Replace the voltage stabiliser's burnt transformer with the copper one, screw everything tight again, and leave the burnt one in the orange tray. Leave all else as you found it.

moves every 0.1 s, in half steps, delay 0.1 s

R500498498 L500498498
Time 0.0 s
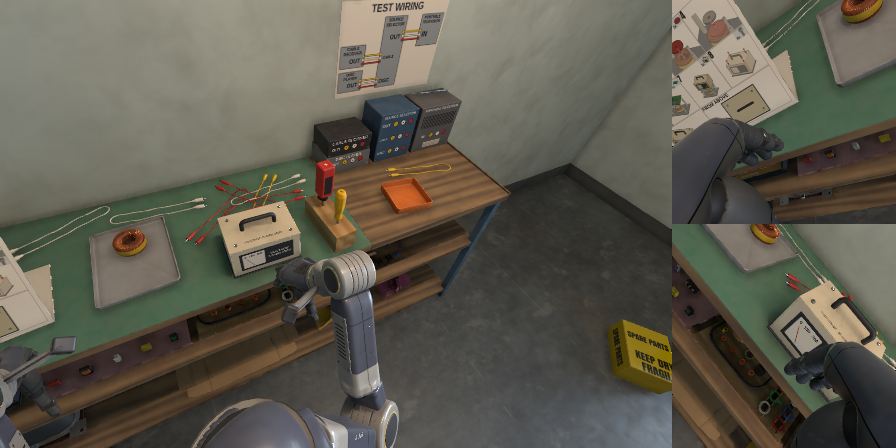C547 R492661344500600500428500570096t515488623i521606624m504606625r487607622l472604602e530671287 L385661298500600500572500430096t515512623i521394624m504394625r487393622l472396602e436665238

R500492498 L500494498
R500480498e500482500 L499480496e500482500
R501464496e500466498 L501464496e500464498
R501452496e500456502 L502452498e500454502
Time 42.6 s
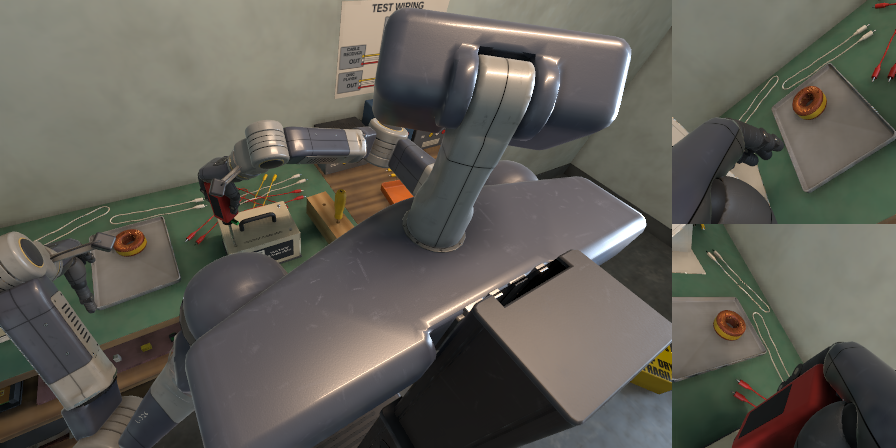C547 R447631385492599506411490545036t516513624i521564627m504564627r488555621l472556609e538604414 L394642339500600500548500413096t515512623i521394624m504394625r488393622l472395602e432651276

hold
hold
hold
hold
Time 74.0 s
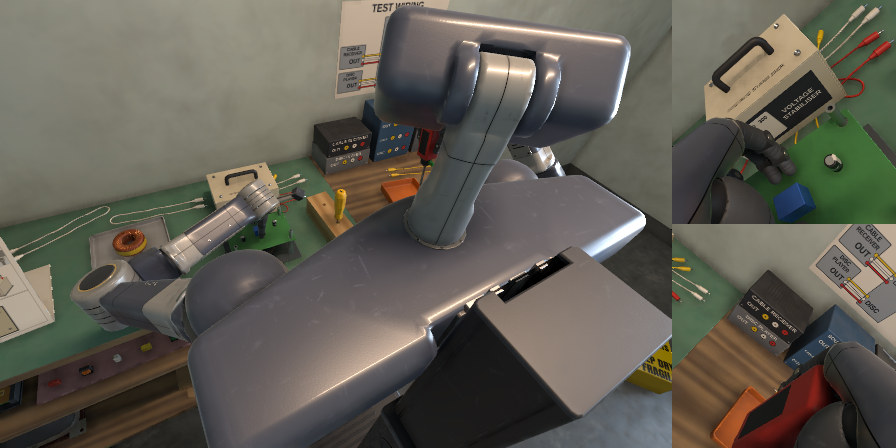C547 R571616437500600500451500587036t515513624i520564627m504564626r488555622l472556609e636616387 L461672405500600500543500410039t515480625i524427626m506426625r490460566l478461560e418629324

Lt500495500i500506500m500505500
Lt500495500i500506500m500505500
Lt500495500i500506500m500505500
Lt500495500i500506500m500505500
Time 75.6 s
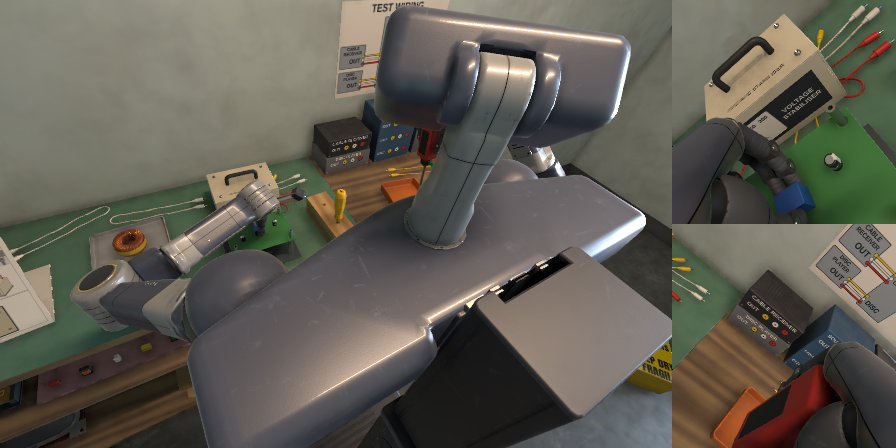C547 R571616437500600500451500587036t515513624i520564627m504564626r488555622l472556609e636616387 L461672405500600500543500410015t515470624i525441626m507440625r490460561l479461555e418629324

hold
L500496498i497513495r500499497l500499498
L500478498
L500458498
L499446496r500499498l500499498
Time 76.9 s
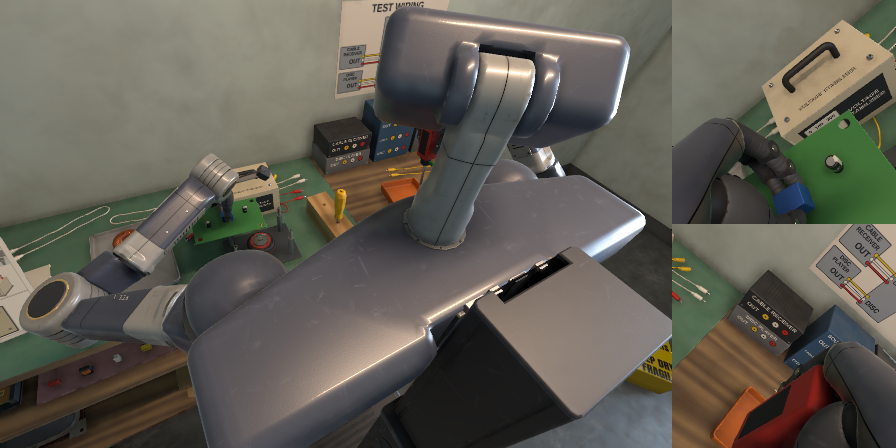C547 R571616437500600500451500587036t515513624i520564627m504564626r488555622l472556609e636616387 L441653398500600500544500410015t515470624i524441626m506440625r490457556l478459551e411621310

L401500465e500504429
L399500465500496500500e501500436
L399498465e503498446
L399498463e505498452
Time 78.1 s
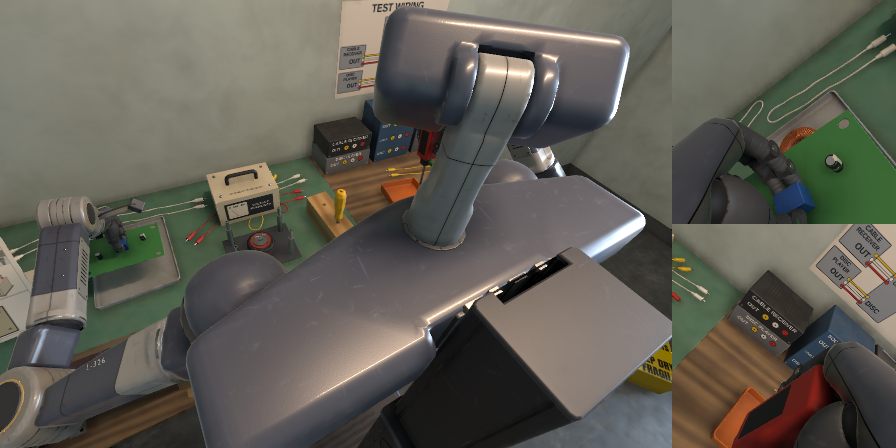C547 R571616437500600500451500587036t516513624i520564627m504564626r487555622l472556609e636616387 L382666379501600501548500412015t515470624i524441626m506440625r490457556l478459551e414627281

L504554497
L502530498
hold
hold
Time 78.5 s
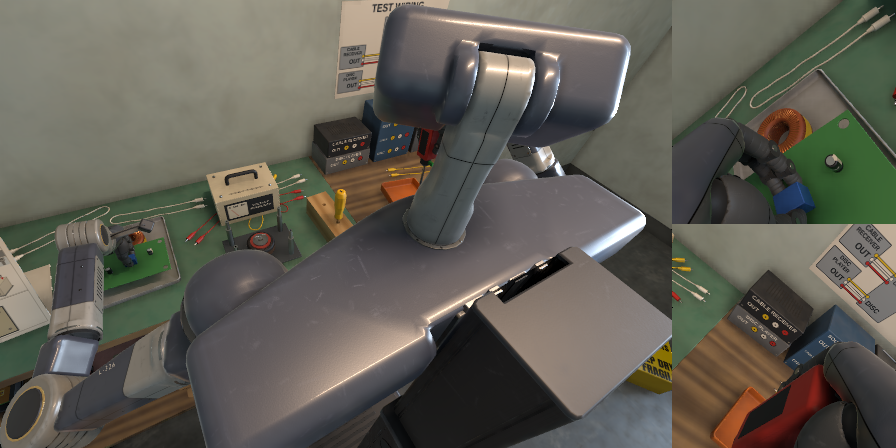C547 R571616437500600500451500587036t516513624i520564627m504564626r487555622l472556609e636616387 L382678379500600500548500412015t515470624i524441626m506440625r490457556l478459551e417633281

hold
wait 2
L502496500
hold
hold
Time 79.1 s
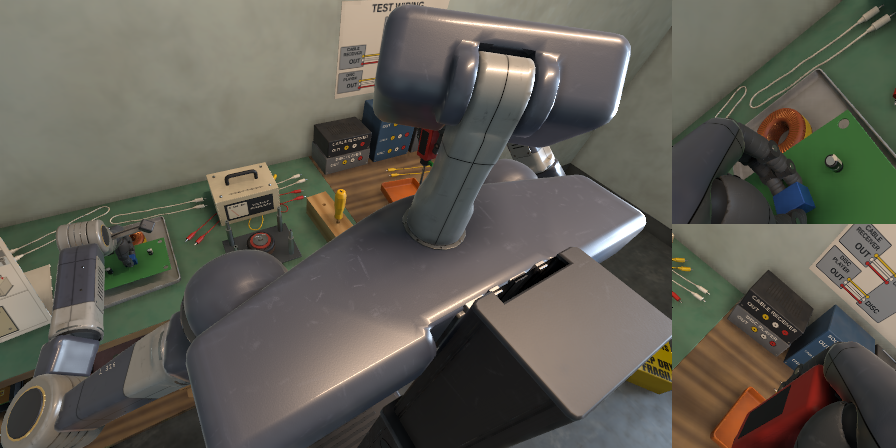C547 R571616437500600500451500587036t516513624i520564627m504564626r487555622l472556609e636616387 L382678379500600501548500412015t515470624i524441626m506440625r490457556l478459551e417633281

hold
L499518496
L499538494502498498500
L499540494504498497500
L499532496
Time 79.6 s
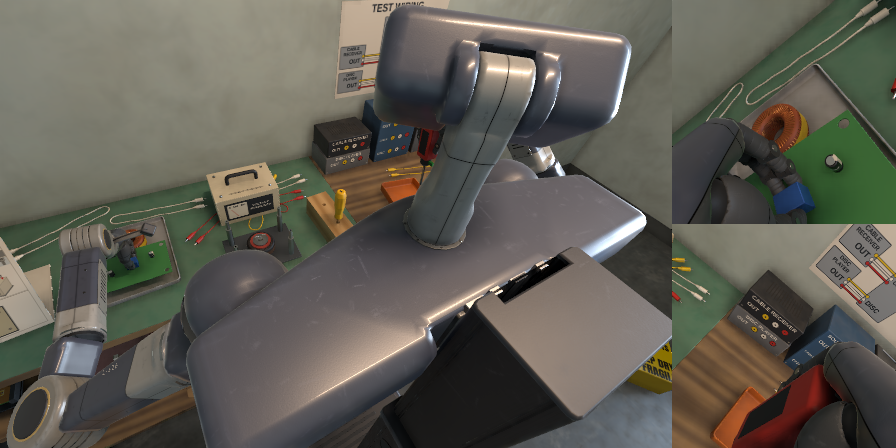C547 R571616437500600500451500587036t516513624i520564627m504564626r487555622l472556609e636616387 L382683379501600501548500412015t515470624i524441626m506440625r490457556l478459551e418635281

L499526496502500500500e504508499
L502522498
L502512498
hold
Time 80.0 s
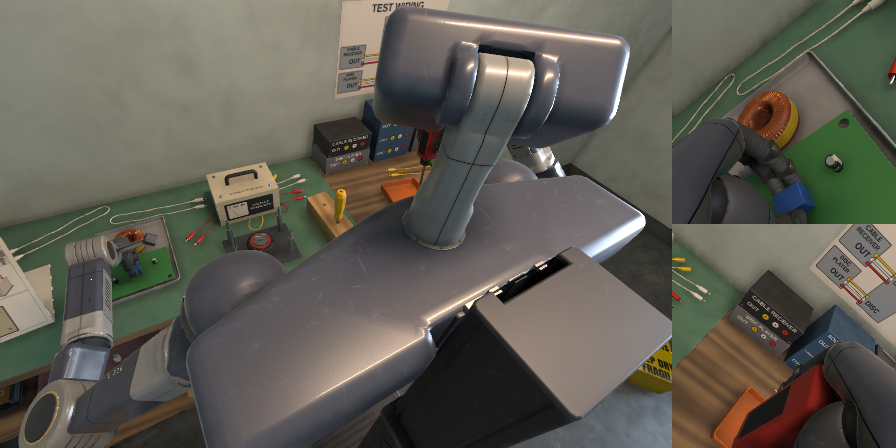C547 R571616437500600500451500587036t516513624i520564627m504564626r487555622l472556609e636616387 L382689379502600502548501413015t515470624i524441626m506440625r490457556l478459551e420638281

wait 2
Lt502489497i499507498m500504498
Lt499500500i500501500m500501500
Lt500501500i500498500m500498500
Lt500502500i500497500m500497500
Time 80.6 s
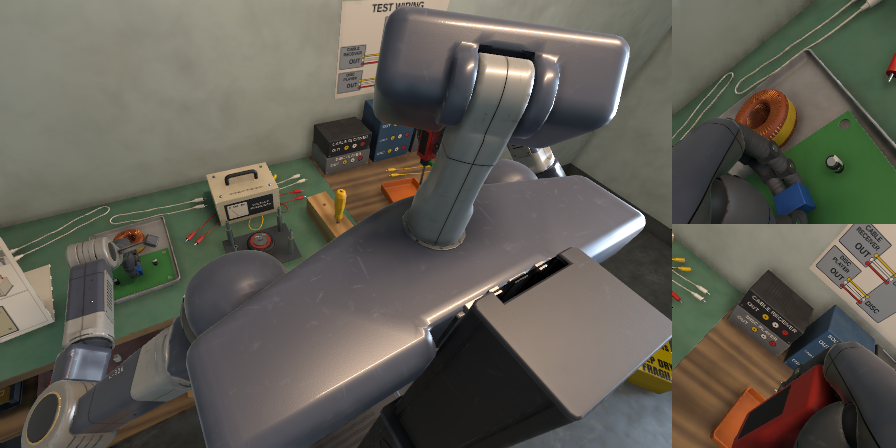C547 R571616437500600500451500587036t516513624i520564627m504564626r487555622l472556609e636616387 L382690379502600503548501413017t515472624i525440626m506439625r490457556l478459551e420638281

Lt500503500i500496500m500496500
Lt500507500i500490500m500493500r500501502l500501501
Lt500513500i499484499m500486500r501504503l501503503
Lt500509500i499487499r500501505l501502505
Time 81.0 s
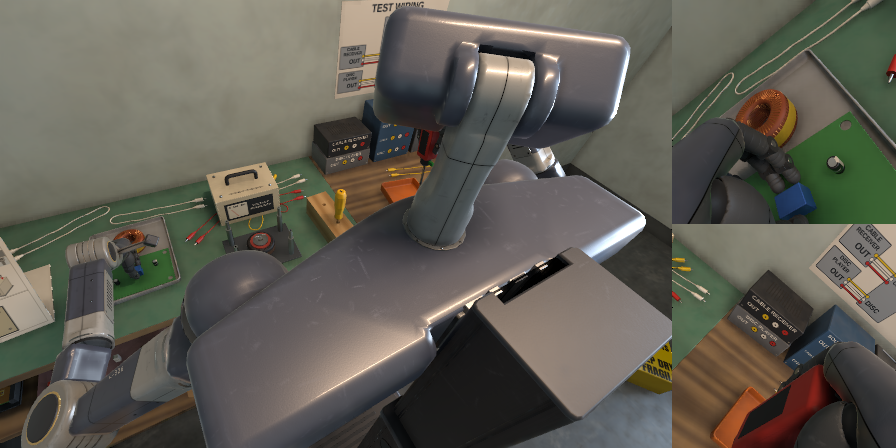C547 R571616437500600500451500587036t516513624i520564627m504564626r487555622l472556609e636616387 L382689379502600503548501413029t515477624i525432626m506433625r490458557l478459551e420638280

Lm500492500r500501504
Li500498500r500499505l500500502
Ll500499503
Lr500500503
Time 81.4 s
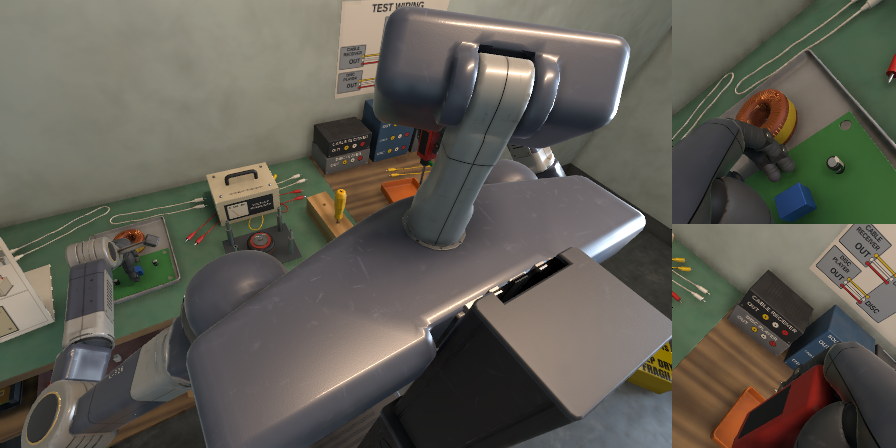C547 R571616437500600500451500587036t516513624i520564627m504564626r487555622l472556609e636616387 L382689379502600503548501413047t515484624i524422625m506423625r490459563l478461556e420638281

Ll500500502
Lr500501502l500500501
hold
Ll501500501
hold
L500486498
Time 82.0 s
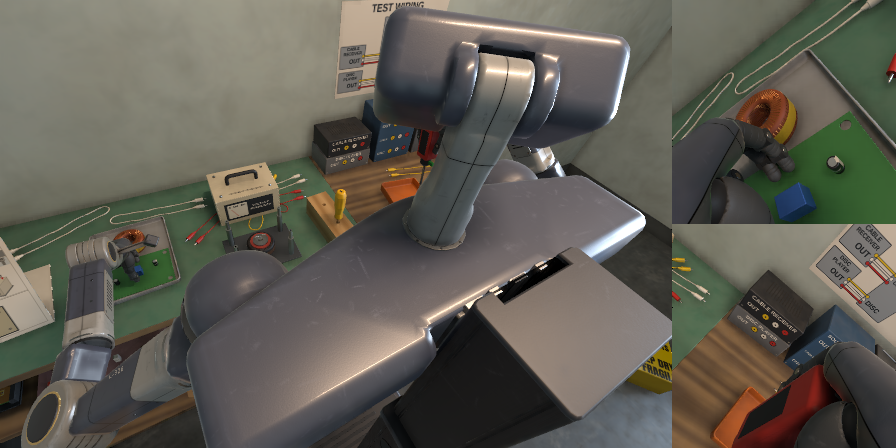C547 R571616437500600500451500587036t516513624i520564627m504564626r487555622l472556609e636616387 L382690379502600503548501413047t515484624i524422625m506422625r490460566l479461559e420638281

L500462498
L500442498
L502436500
L502442500e484470499
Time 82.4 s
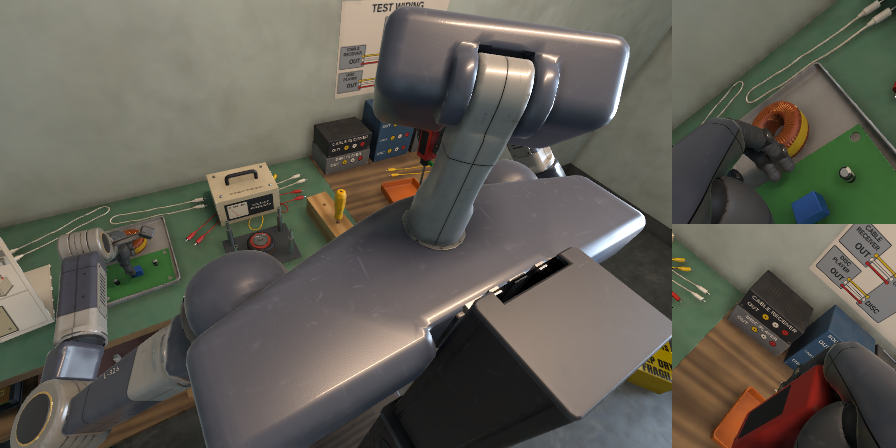C547 R571616437500600500451500587036t516513624i520564627m504564626r487555622l472556609e636616387 L382681379502600503549501413047t515484624i524422625m506422625r490460566l479461559e419636280

L502454498
L502470498
L500486498
hold
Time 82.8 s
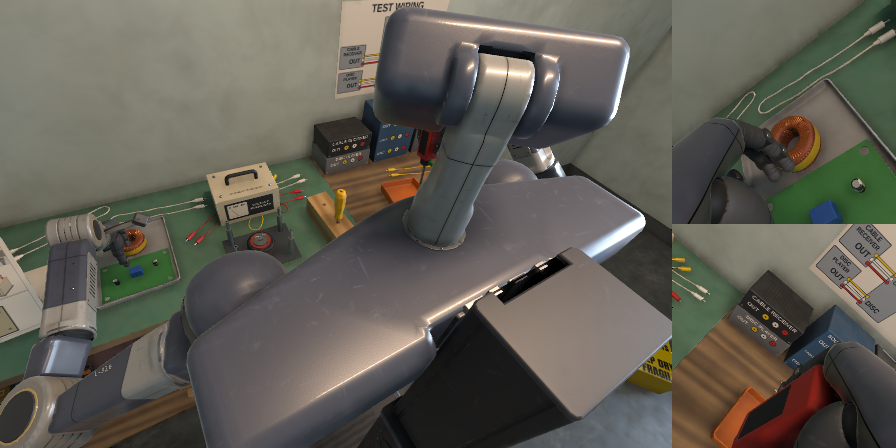C547 R571616437500600500451500587036t516513624i520564627m504564626r487555622l472556609e636616387 L382672379502600503549501413047t515484624i524422625m506422625r490460566l479461559e416631280

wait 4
Lt500503501i499496501m500504498
Lt500511501i497487501m499520488
Lt500520500i495479500m499528472
Lt500523498i494479498m500526459
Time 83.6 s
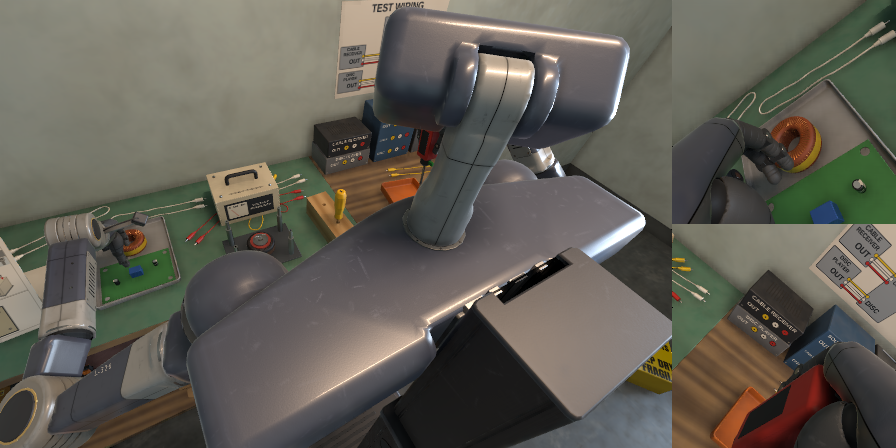C547 R571616437500600500451500587036t516513624i520564627m504564626r487555622l472556609e636616387 L382672379502600503548501413052t515491626i522413627m505436617r490460566l479461559e416631280

Lt500517498i494486497m501514467
Lm501505483
Lm500502493
Lm500500495
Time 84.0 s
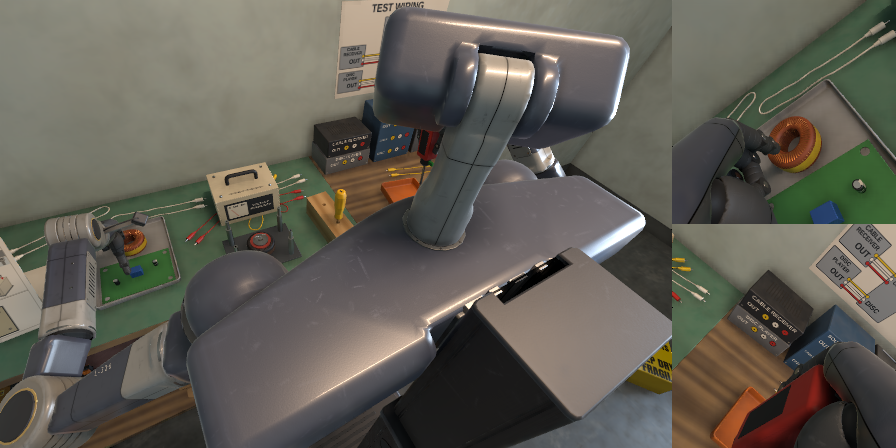C547 R571616437500600500451500587036t516513624i520564627m504564626r487555622l472556609e636616387 L382672379502600503548501413071t515511623i515395624m506457579r490460566l479461559e416631280

L502492498t500497501i500504501
L506462501t500488501i500512501
L517436503t500485501i500512501
L552444514t500488500i500510500e487474507
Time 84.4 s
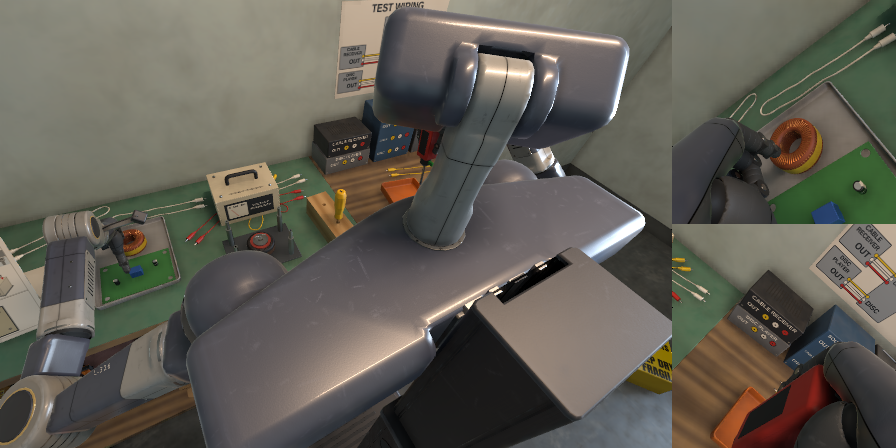C547 R571616437500600500451500587036t516513624i520564627m504564626r487555622l472556609e636616387 L382669379502600503549501413064t515507624i515401626m506456575r490460566l479461559e415629280

L583468526t500490500i500510500e491486514
L600486531t500487500i500511500e495500524
L604496532t500487500i500511500e496506531
L604500532t500489500i500511500e496506540
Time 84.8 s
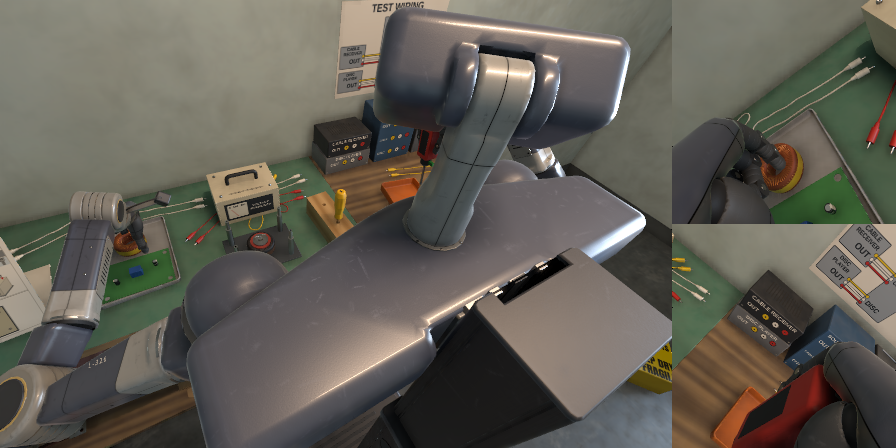C547 R571616437500600500451500587036t516513624i520564627m504564626r487555622l472556609e636616387 L401660385501600503549502413036t515488625i515418626m506456574r490460566l479461559e413627284

L604500532t500491500i500512500e495506548
L604500532t500491500i500513500e495506556
L604500532t500491500i500512500e497506566
L604498532t500490500i500507500e501504573
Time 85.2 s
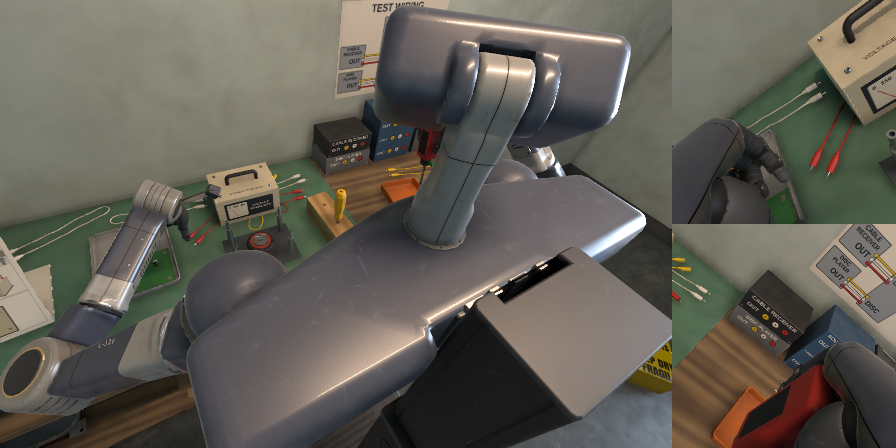C547 R571616437500600500451500587036t516513624i520564627m504564626r487555622l472556609e636616387 L424661392502600503549502413017t515476625i515432626m506456574r490460566l479461559e413628296

L604498530t501496499i501507498e504500581
L602500530t502483494i503519493m500500498r500500498l500500498
L600500531t500497499i500504499m501500500r499500500l500501500
L592506530500508500500t501489497i502509497m500500498r500500498l500500499
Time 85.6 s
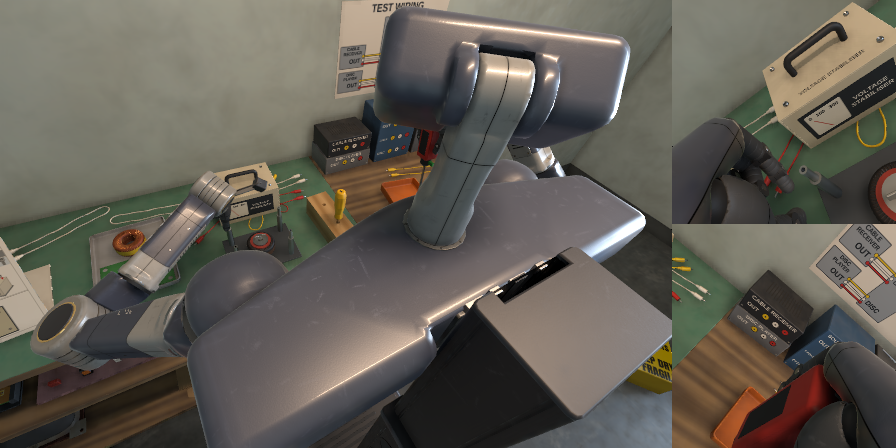C547 R571616437500600500451500587036t516513624i520564627m504564626r487555622l472556609e636616387 L444661399501600503549501413002t516467623i517444623m506456574r490460566l479461559e414629310

L577514525500522500500t502483493i503514493m500500497r500500497l500500498e517500552
L548514515500550500500t499505502i498491502m500500501r500500501l500500501e496492501
L519508504500576500500i498489504m500500502e482488463
L504508499502586500500t499508503r500500502e480484453
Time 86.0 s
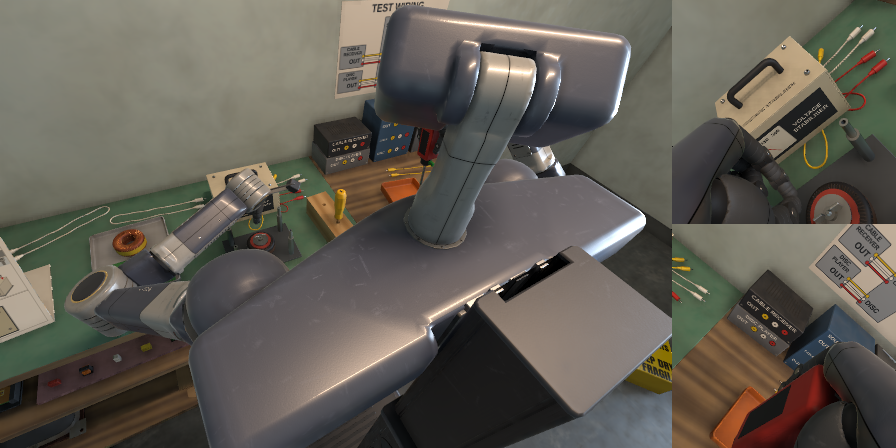C547 R572617438500600500451500587036t516513624i520564627m504564626r487555622l472556609e636616387 L461663405501600501523501403000t516462622i517445623m506456573r490460565l479461558e415628318

L502508500502588500500
L502508502502588500500i500499500
L503508504502586500500
L501508504502586500500
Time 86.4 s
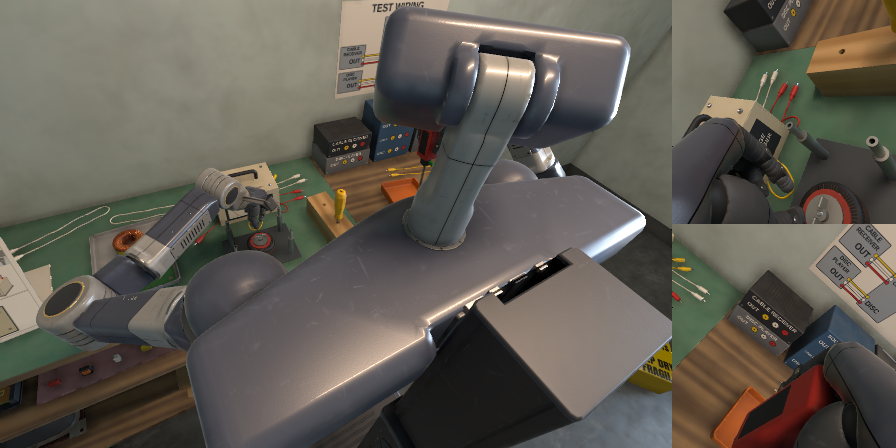C547 R571616437500600500451500587036t516513624i520564627m504564626r487555622l472556609e636616387 L462666405501600500459500409005t515468624i516439625m506456574r490460566l478461559e413625314

L503510504502586500500
L502512502502588500500
L502512502502588500500
L502512502502588500500e528484576
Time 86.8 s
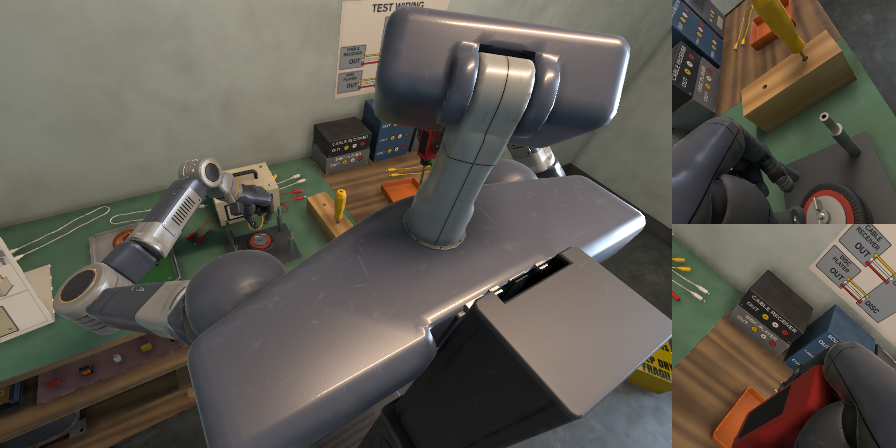C547 R571616437500600500451500587036t516513624i520564627m504564626r487555622l472556609e636616387 L463668406501600500416501446006t515468624i516439625m506456574r490460566l478461559e416626322

L502514502500588502500e533476583
L502512502500582502500e539476582
L502510502500574502500e543480573
L502508500500558502500e538482558
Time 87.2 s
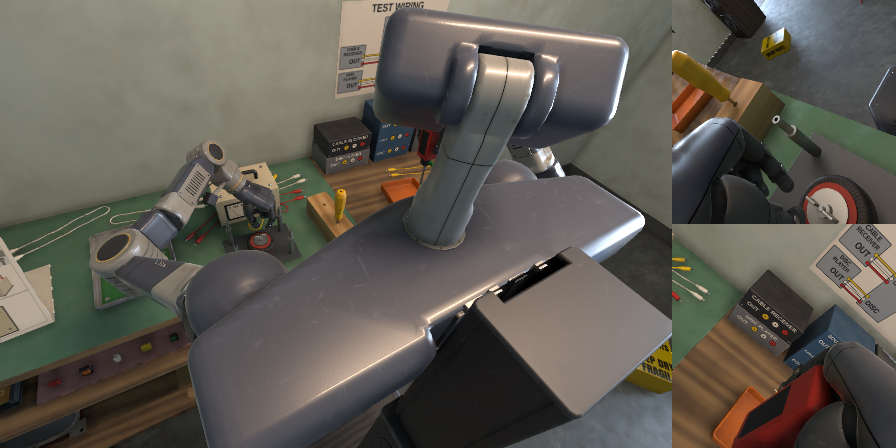C547 R571617437500600500451500587036t516513624i520564627m504564626r487555622l472556609e636616387 L464671407501600499400501508006t515468624i516439625m506456574r490460566l478461559e423622339

L502506498500542500500e531488541
L500502498500524500500
hold
hold
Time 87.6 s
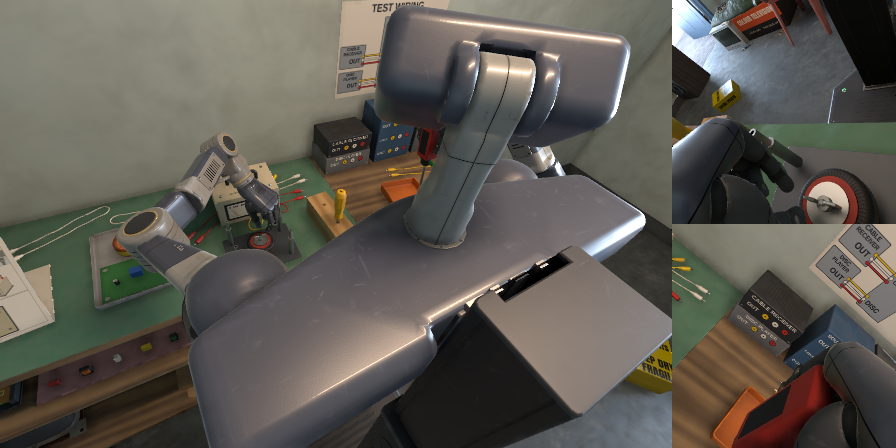C547 R571616437500600500451500587036t516513624i520564627m504564626r487555622l472556609e636616387 L465673407500600499409501541006t515468624i516439625m506456574r490460566l478461559e429619348

hold
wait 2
L497500496
hold
hold
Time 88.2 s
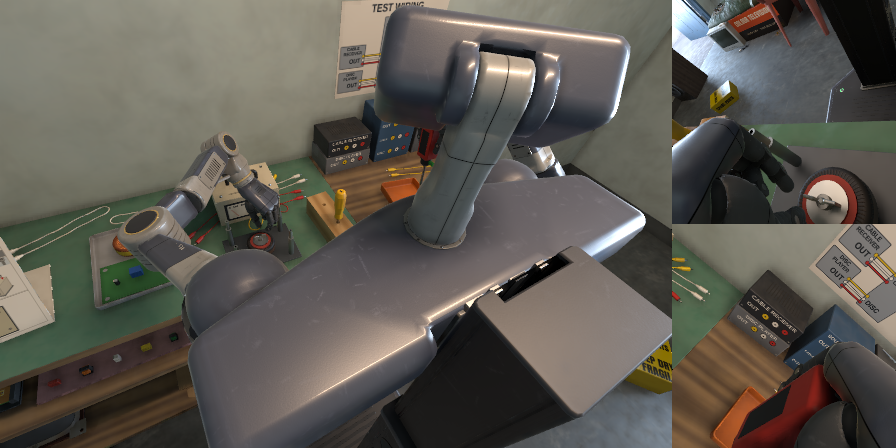C547 R571616437500600500451500587036t516513624i520564627m504564626r487555622l472556609e636616387 L464673407500600499409500541006t515468624i516439625m506456574r490460566l478461559e429619348

L499500496
Rt502536491m500488495r501500500
hold
L494504491
L485512478502502500500
L481522477
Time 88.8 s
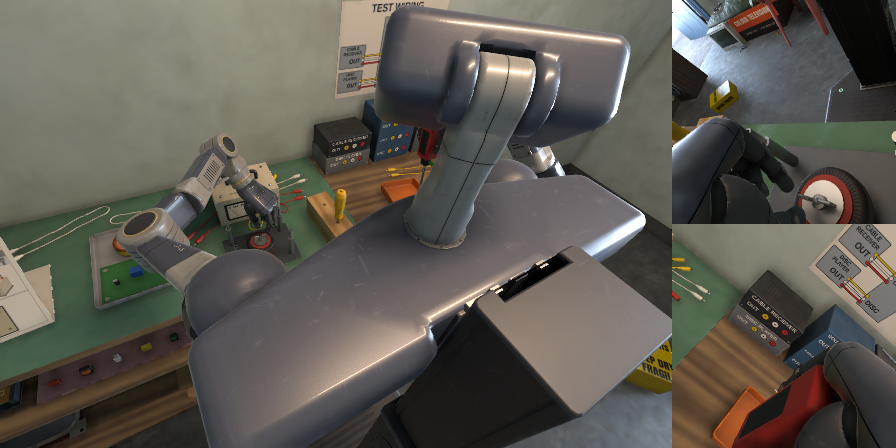C547 R572617438500600500451500587036t515513624i520564627m503564626r487555622l472556609e636616387 L463674406500600499409500541006t515468624i516439625m506456574r490460566l478461559e429620347

L489528486
L497524495
L500512498
L502502498500482502500e489500486
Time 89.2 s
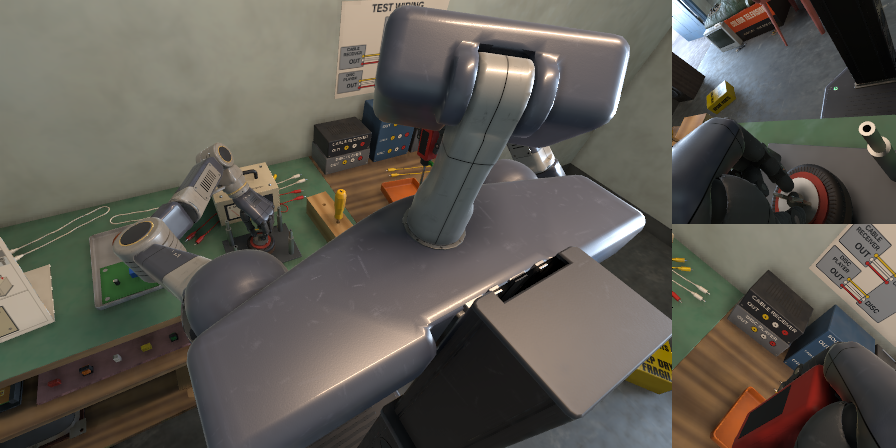C547 R571616438500600500451500587036t515513624i520564627m503564626r487555622l472556609e636616387 L461679404500600500409500542006t515468624i516439625m506456574r490460566l478461559e428623344

L501498496500446502500
L497498495502420500500
L497498496502410498500e463530416
L500498498502408498500
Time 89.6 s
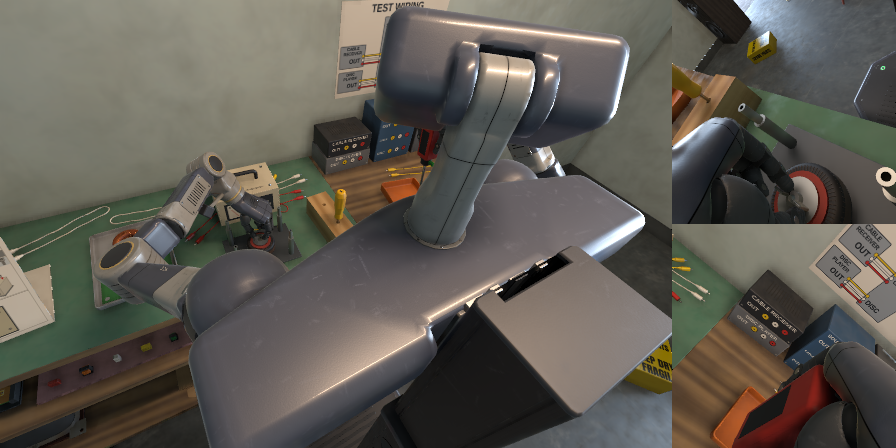C547 R571616437500600500451500587036t515513624i520564627m503564626r487555622l472556609e636616387 L461679404499600500400499499006t514468624i516438626m506456574r490460566l478461559e422626335

L500498498502408500500
L498498500502406500500t507498500e481514426
L496500503500406500500t511498500
L496500501500406500500t512498500e506536450
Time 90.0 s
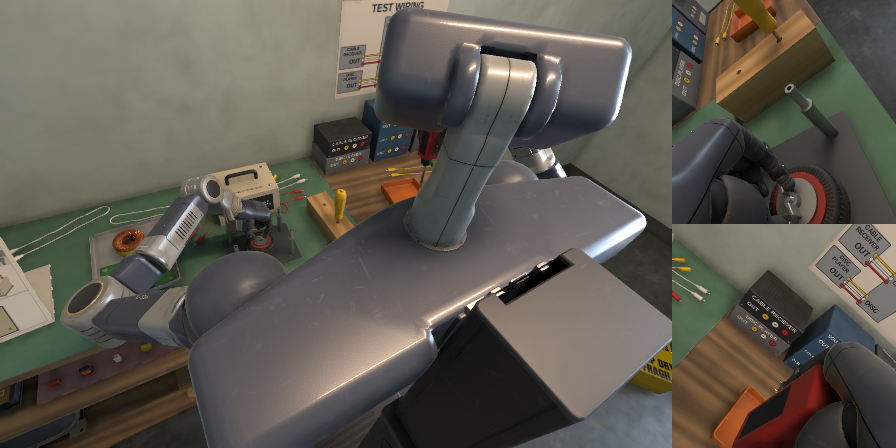C547 R572616437500600500451500587036t515513624i520564627m503564626r487555622l472556609e636616387 L461679404500600499430499429007t513469624i516438626m506456574r490460566l478461559e416631315

L498500498502406500500t508498500i498501500e533572461
L498498498502424500500
L498496498502460502500
Lt501499500
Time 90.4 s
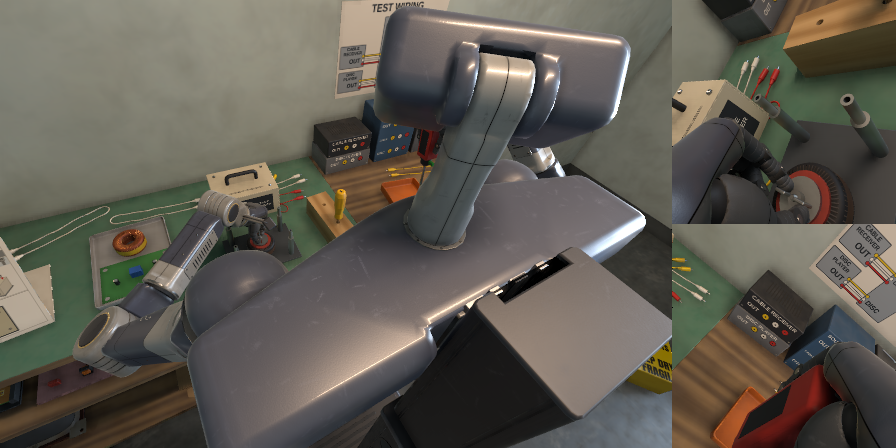C547 R571616437500600500451500587036t515513624i520564627m503564626r487555622l472556609e636616387 L461679404500600500473500404006t519468625i515438626m506456574r490460566l478461559e420641309

L500500498t499499499
Li499500499
Lt498498499
Lt498498500
L498488498t498508500i498491499
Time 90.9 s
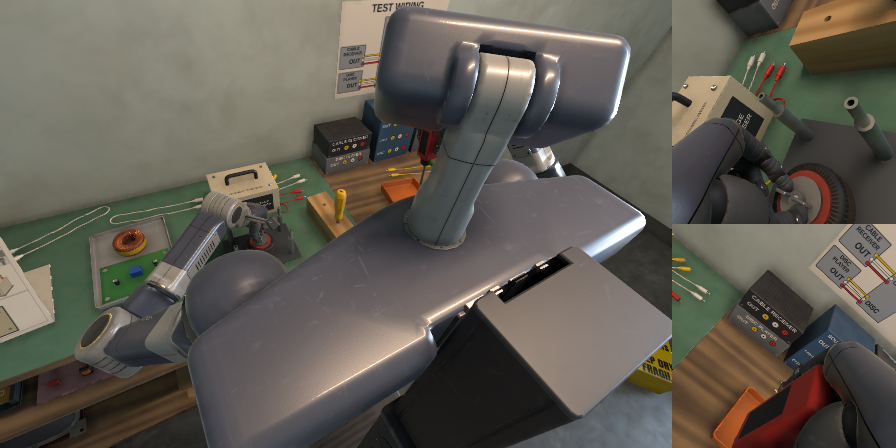C547 R571616437500600500451500587036t515513624i520564627m503564626r487555622l472556609e636616387 L461679404499600501475500403005t517467624i515438625m506456574r490460566l478461559e421642309

L498466498500498500500t498517500i498481499
L494460501500482500500i498479499
L487476505500454500500t499510500i500490500
L479490508500434498500i501500501
